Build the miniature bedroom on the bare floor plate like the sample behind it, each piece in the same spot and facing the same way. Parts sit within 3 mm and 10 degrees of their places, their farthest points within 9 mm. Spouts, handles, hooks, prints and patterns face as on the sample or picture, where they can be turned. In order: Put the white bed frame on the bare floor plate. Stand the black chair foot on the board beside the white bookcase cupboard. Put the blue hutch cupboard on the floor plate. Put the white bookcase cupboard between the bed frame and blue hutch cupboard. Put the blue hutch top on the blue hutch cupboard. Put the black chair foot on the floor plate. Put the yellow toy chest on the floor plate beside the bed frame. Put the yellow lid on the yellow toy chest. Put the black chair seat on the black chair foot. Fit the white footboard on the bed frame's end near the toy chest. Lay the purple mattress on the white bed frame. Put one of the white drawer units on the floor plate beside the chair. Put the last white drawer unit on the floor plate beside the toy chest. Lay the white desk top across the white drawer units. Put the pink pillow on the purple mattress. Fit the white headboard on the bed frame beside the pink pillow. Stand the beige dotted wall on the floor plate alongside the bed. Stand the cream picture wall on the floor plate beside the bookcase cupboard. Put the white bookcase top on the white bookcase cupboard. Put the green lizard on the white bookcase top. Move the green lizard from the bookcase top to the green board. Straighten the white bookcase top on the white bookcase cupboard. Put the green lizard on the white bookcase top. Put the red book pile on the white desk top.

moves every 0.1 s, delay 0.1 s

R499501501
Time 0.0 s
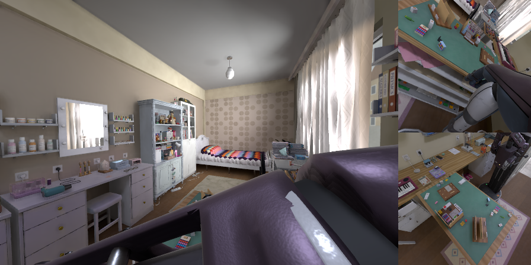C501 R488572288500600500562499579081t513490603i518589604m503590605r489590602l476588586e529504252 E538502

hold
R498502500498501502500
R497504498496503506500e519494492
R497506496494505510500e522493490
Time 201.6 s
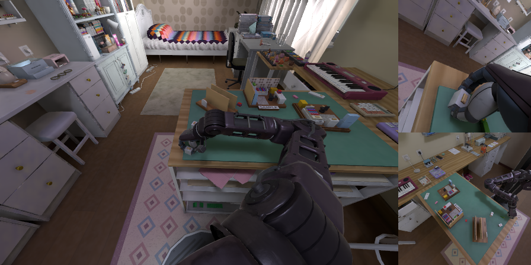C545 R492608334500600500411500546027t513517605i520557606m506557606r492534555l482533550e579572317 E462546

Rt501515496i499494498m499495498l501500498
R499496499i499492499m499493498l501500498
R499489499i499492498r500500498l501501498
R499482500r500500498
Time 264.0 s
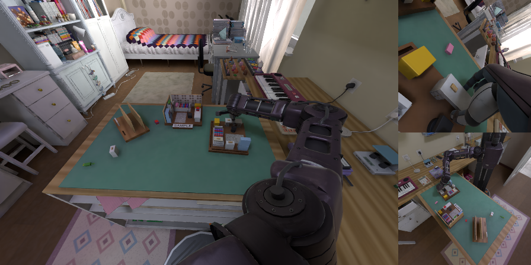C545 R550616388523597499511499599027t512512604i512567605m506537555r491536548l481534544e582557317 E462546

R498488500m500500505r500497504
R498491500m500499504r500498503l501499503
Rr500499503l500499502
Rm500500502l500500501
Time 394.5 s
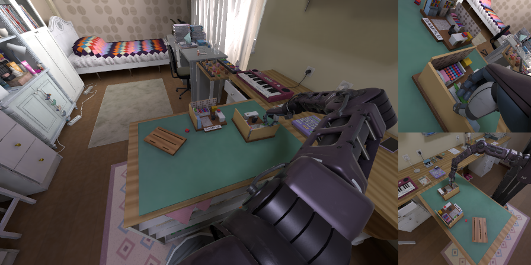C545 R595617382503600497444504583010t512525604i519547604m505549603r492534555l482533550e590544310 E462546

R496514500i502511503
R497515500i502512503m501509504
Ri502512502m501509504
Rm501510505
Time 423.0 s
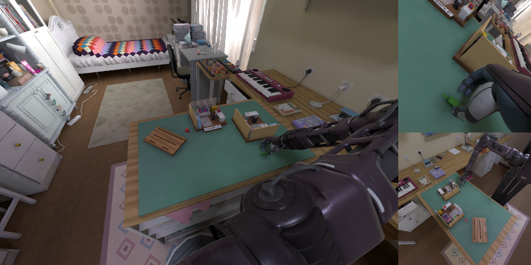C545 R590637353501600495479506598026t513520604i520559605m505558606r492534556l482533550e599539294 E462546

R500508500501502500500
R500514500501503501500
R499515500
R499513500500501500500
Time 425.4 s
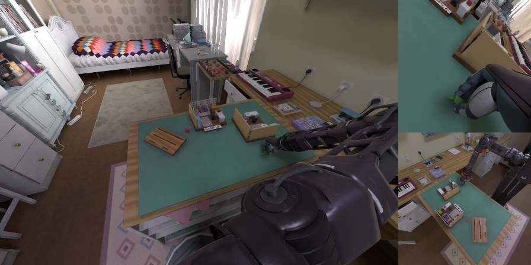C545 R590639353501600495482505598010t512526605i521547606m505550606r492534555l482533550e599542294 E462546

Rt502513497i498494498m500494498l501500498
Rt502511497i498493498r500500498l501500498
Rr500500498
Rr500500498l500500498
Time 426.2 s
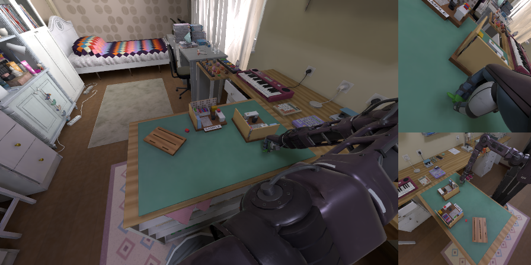C545 R590634354501600495482505598009t513527605i520548606m506549606r492533550l482533545e599538294 E462546

R500461518500499500500r500501498l500501498
R500464529
R501470538501499500500e486489516
R502479543501498500500
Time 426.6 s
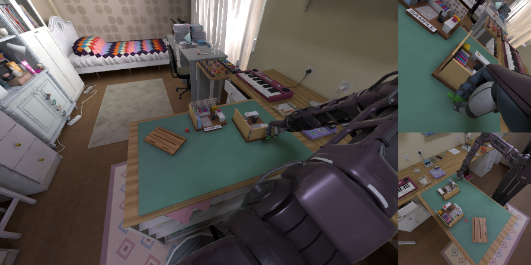C545 R591616366501600496480504598009t513527605i520548606m506549606r492534548l482534543e592525299 E462546

R502487545r500501499l500501499
R501495543501499500500
R501504533
R501514518
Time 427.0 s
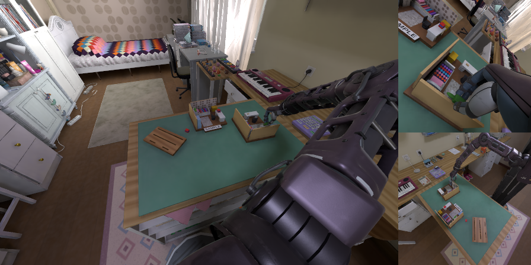C545 R592613382501600496479504598009t513527605i520548606m506549606r492535547l482535542e588530306 E462546

R500516507r499501499
hold
R499502499501500500500
hold
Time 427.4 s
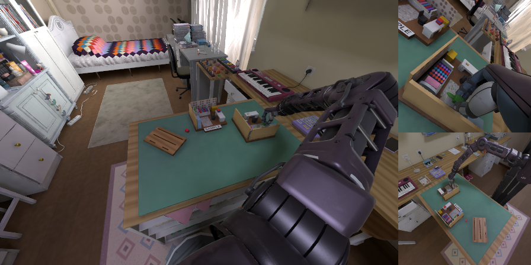C545 R592617385501600496479504598009t513527605i520548606m506549606r491536547l482535542e587537310 E462546

hold
R498502500
R498503500
R498503499
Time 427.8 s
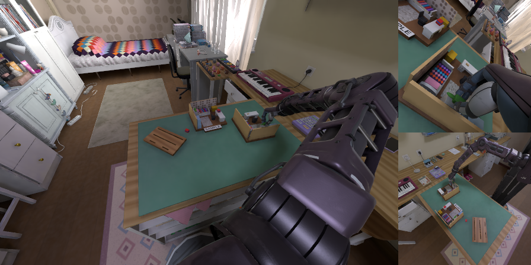C545 R592618385501600497479503598009t513527605i520548606m506549606r491536547l482535542e587537310 E462546

hold
hold
hold
R499501500
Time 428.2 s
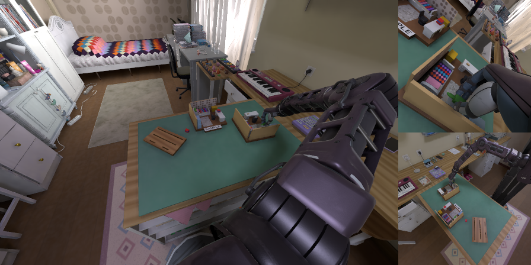C545 R592618385501600497479503598009t513527605i520548606m506549606r491536547l482535542e587537310 E462546

R499502500
R499503499
hold
R499502500
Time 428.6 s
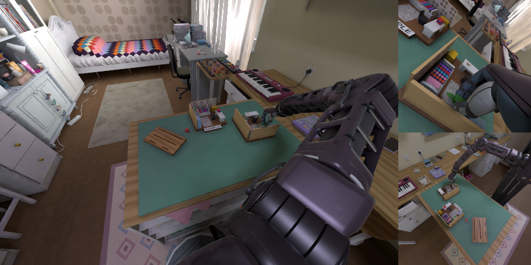C545 R592618385501600497479503598009t513527605i520548606m506549606r491536547l482535542e588537310 E462546

hold
hold
R499502499
hold
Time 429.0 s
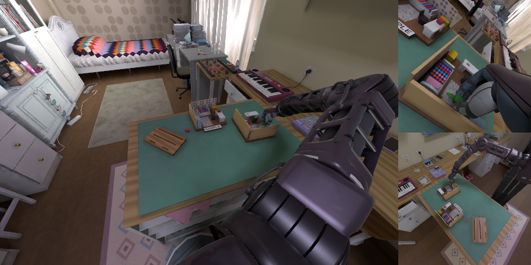C545 R592618385501600497479503598009t513527605i520548606m506549606r491536547l482535542e588538310 E462546

Rt501514495m499494497
Rt502519493i498490496m499492496l500500501
R499502499
Rt502519493
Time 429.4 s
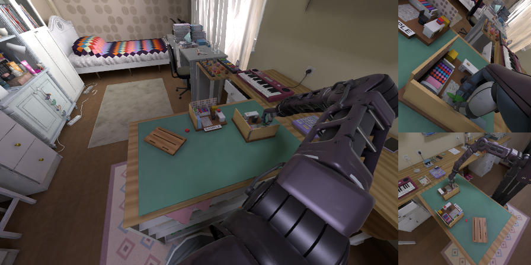C545 R592619385501600497479503598008t513528605i520548606m505549605r491536547l481535543e588538310 E462546

R499502499
R499503499
R499504499
R499504499
R499505499
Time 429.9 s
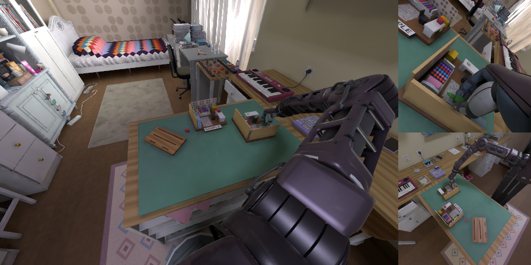C545 R592619385501600497479503598008t512528604i520548606m505549605r491536547l481535543e588538310 E462546

hold
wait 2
R499502499t501510497i499495498m500496498
R499501500t501500500i500499500m500499500
R499500500t500498500i500502500m500502500
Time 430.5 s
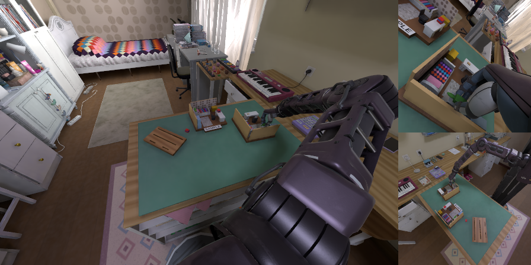C545 R592619385501600497479503598009t512527605i520548606m506549605r491536547l481535543e588538310 E462546

Rt500496500i500504500m500504500
Rt500496500i500504500m500505500
R499499499m500503500
R499497499
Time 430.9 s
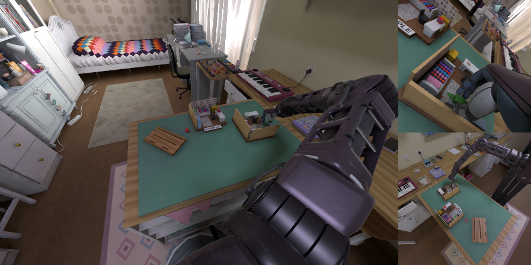C545 R592619385501600497479503598017t512523605i520552606m506554605r491536547l481535543e588538310 E462546

R499495499
R499492499t500501500i500503499r500500501l500500501
R499490499t500502500i500502499r500498505l501498504
R499493499r500499504l500499503
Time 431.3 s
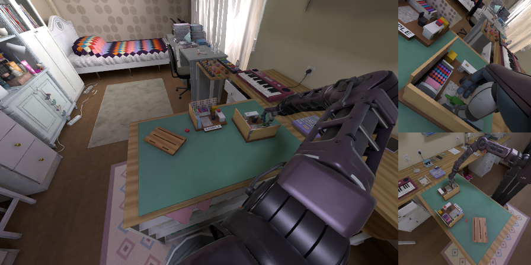C545 R592616385501600497479503598018t512523605i520554606m506554605r491536547l481535543e587536310 E462546

Rr500499506l501499504
Rl501499503
R499501500r500499504l501499503
Rr500500502
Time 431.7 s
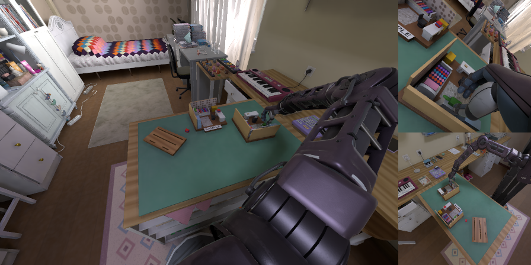C545 R592615385501600497479503598017t513524605i520555605m506554605r491534554l482533549e587535309 E462546

R499501498l500500501
R501501492
R503502486
R503503489
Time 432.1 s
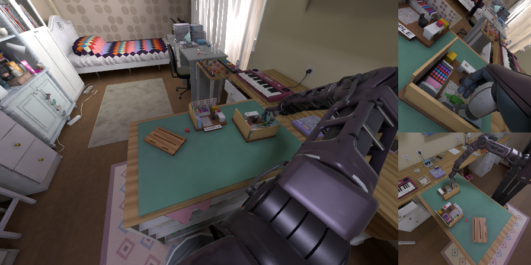C545 R593615383501600497479503598017t513524605i520555605m506554605r491534555l482533550e588534309 E462546

R501504495
R499505499
R498504500
R499504500
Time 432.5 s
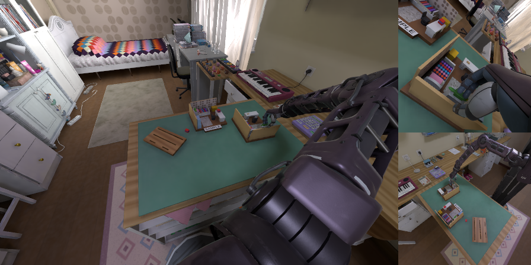C545 R593617381501600497479503598017t513524605i520555605m506553605r491534555l482533550e589534307 E462546

R499505499
R499506499m500502501
R498507499
R498508499
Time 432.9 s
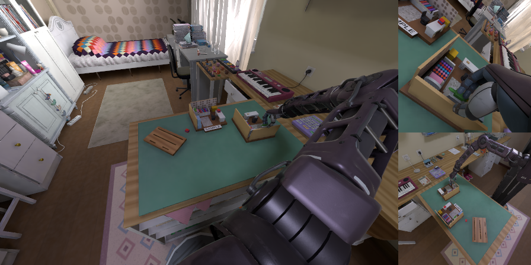C545 R593617382501600498479503598016t513524605i520554605m505553605r491534555l482533550e589535308 E462546

R498509499
Rm500503501
R498509498
Rm500504501
hold
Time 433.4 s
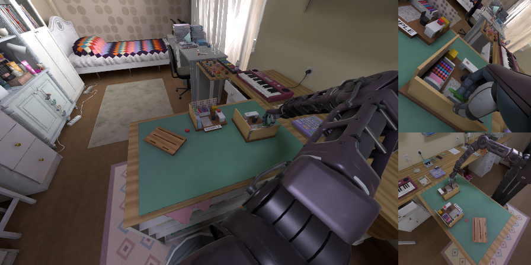C545 R593617382501600498479502598016t512524605i520553604m505553604r491534555l482533550e589535308 E462546

Ri501503502m500504502
R498510498m500504502
R498511498m500504502
R498513498i501504502
R498514498
Ri501505502m500504502
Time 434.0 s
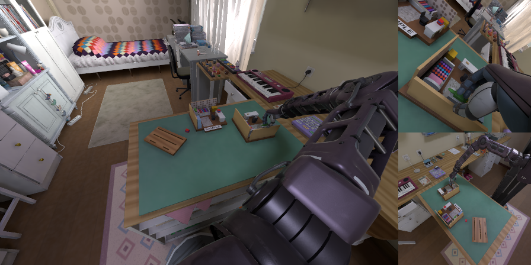C545 R594617383501600499479501598016t512524605i519552605m505554605r491534555l482533550e590536309 E462546

Ri501506501
Ri502507501
hold
Ri502508502m501505502
R498509497
R498505497i502509502
R498501498m500504502
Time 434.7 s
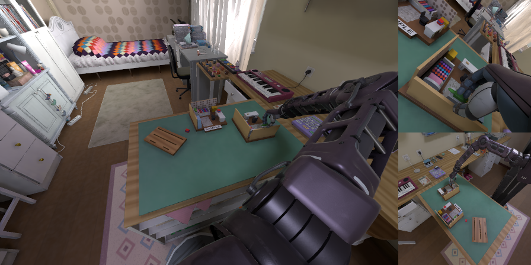C545 R594617382501600499479501598017t512524605i520553605m506555605r491534555l482533550e590535309 E462546

R498497498
R498495494
R499496489i499497500m500499500
R499501486i499495499m500497499
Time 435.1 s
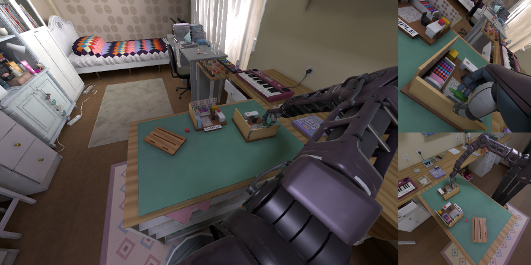C545 R593616380501600497479503598022t513524605i521560607m506558607r491534555l482533550e589532306 E462546

R499506487i499494499m500496499
R500506492m500497499
hold
hold
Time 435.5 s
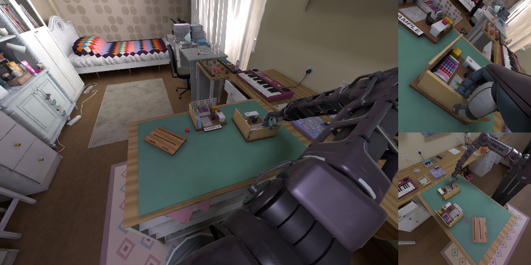C545 R593617375501600497479503598017t512524605i520554606m506554606r491534555l482533550e590531304 E462546

hold
R499503500
R499506500
R499506500
R499505500
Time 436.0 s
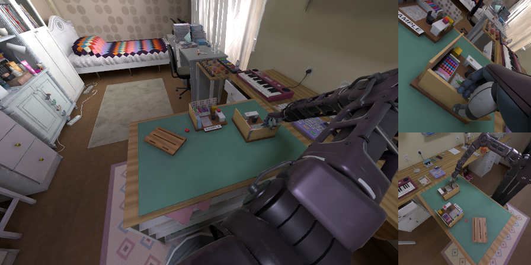C545 R593618376501600497479503598017t512524605i520554606m506554606r491534555l482533550e591532304 E462546

R499505500
R498505501m500501500
R498505502i500502500
R498506502
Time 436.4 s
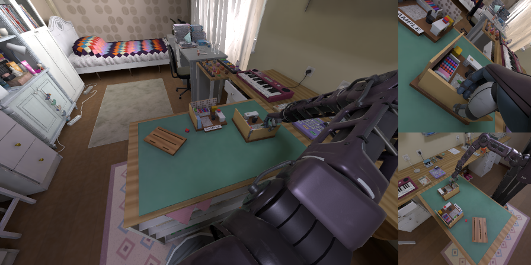C545 R593619376501600497479503598016t512524605i520552605m505553605r491534555l482533550e591533305 E462546

R499507500
R499508499i500504501m500503501
hold
Ri500505502
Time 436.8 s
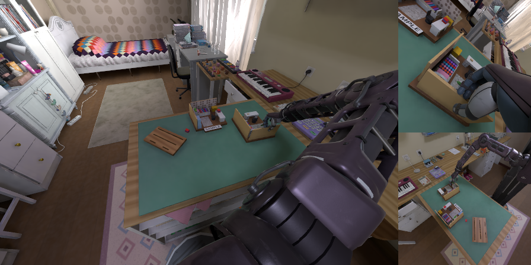C545 R593619377501600498479502598015t513524605i520552604m505552604r491534555l482533550e591534306 E462546

Ri500505502m500504502
Ri500506502
hold
R499506500
